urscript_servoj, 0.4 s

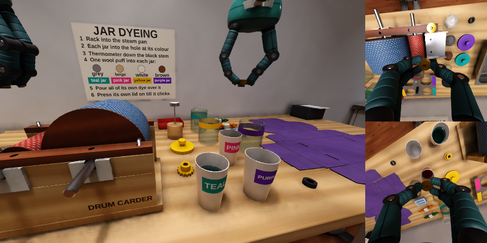R joints 97 66 -66 100 103 -98 -8, 460 -206 1090, 3 1 -100, 42 91 2, 14, tips 0 -16 146, 12 16 146, -12 14 146. L joints 104 68 -75 100 -73 93 137, 458 208 1090, 2 -1 -100, 15 99 -1, 13, tips 0 15 145, 12 -15 146, -12 -15 147. Torso joints 482. Base. Head -12 17. Camera 199 -20 1083, 93 -20 -30, -21 -98 0
servoj([1.7015, 1.1543, -1.1516, 1.7451, 1.8002, -1.7082, -0.1476]) # right
rq_move(227) # right
set_thumb([0.000, -0.016, 0.146]) # right
set_index([0.012, 0.016, 0.146]) # right
set_middle([-0.012, 0.014, 0.146]) # right
servoj([1.8127, 1.1870, -1.3171, 1.7458, -1.2712, 1.6255, 2.3864]) # left
rq_move(229) # left
set_thumb([0.000, 0.015, 0.145]) # left
set_index([0.012, -0.015, 0.146]) # left
set_middle([-0.012, -0.015, 0.147]) # left
set_torso([0.482])
set_base([0.000, 0.000, 0.0000])
set_head([-0.2075, 0.3003])

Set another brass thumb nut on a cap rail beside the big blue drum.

servoj([1.7019, 1.1535, -1.1519, 1.7445, 1.8001, -1.7088, -0.1473]) # right
rq_move(255) # right
set_thumb([0.000, -0.002, 0.140]) # right
set_index([0.012, 0.002, 0.140]) # right
set_middle([-0.012, 0.005, 0.143]) # right
rq_move(255) # left
set_thumb([0.000, -0.006, 0.135]) # left
set_index([0.012, -0.001, 0.140]) # left
set_middle([-0.012, 0.001, 0.140]) # left
set_base([-0.002, -0.020, -0.0058])
